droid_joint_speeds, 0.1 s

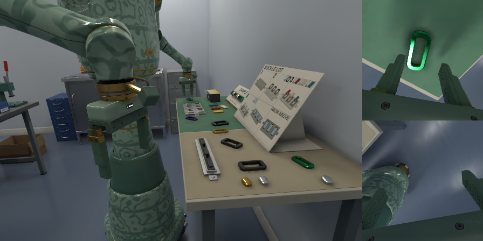R joints 27 66 -54 91 88 -78 44, 354 -445 957, 0 0 -100, 0 -100 0, 110. L joints -45 43 22 68 84 -59 -68, 30 627 848, 0 -1 -100, -66 -75 1, 50. Torso joints 539. Base. Camera 618 -733 1156, -41 85 -33, 91 42 -5

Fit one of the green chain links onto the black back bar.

[0.00, 0.00, 0.00, 0.00, 0.00, 0.00, 0.00, 0.00, 0.45, -0.02, -0.21, -0.48, -0.03, 0.05, -0.24, 0.59, 0.000, 0.000, 0.000, 0.00]
